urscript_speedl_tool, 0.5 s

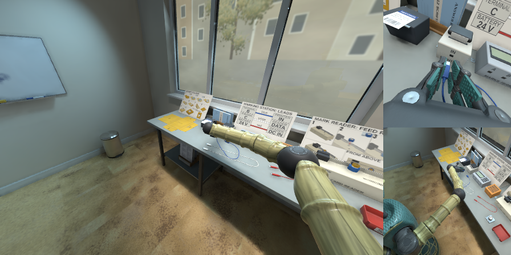R 218 534 898, 45 56 70, 84 1 -55, 15. Base. Camera 621, 0 48 88, 100 0 0

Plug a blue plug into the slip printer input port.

speedl(in_tool([-0.017, -0.002, 0.048, -0.24, -0.04, 0.15]), a=5)
rq_move(254)
set_base([0.000, 0.000, 0.000])
